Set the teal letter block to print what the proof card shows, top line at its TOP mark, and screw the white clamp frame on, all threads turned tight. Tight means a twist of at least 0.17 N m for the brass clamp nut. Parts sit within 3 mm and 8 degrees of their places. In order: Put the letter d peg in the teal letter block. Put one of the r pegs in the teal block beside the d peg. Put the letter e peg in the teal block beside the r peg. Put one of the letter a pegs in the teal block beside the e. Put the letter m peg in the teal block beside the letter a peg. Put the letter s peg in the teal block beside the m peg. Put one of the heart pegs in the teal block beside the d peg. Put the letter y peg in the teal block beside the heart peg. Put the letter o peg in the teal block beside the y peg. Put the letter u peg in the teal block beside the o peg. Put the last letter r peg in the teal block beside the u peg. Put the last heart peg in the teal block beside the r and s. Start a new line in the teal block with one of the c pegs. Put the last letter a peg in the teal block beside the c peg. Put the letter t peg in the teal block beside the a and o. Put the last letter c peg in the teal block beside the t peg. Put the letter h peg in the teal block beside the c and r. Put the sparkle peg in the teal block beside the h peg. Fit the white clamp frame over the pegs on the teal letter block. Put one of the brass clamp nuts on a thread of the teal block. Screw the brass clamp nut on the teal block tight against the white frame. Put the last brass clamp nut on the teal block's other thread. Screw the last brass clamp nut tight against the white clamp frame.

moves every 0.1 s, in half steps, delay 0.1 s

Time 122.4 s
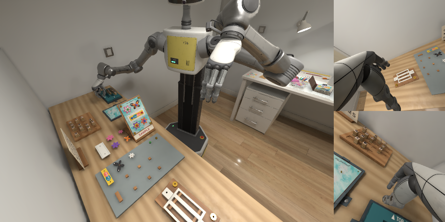C540 R357656500506600505422508437010t515532634i517570635m507547578r489544570e424627585 L536561351500600500554500584104t509510633i525388635m507387635r489387631e619564386

R496494396m499500502
R496494398497500503500
R496492398
R496494396497498503500
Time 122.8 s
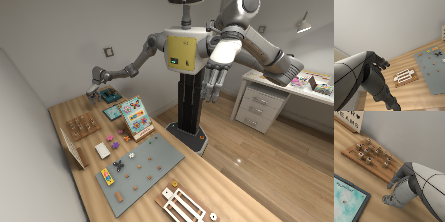C540 R356656477505600504423506437010t516532634i517570635m506547580r489543571e417630567 L536561351500600500554500584104t509510633i525388635m507387635r489387631e619564387

R494494399497498505500
R494496399
R496496398497500503500
R496498398497500503500
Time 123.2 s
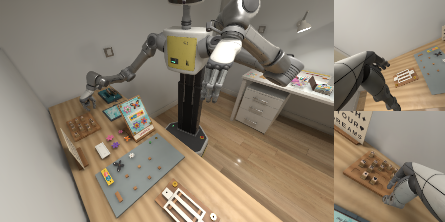C540 R354655454503600503423504436010t516532634i517570635m506547580r489543571e412630546 L536561351500600500554500584104t509510633i525388635m507387635r489387631e619564387

R495502400497500505500
R496506406
R497516429497498503500
R499528453
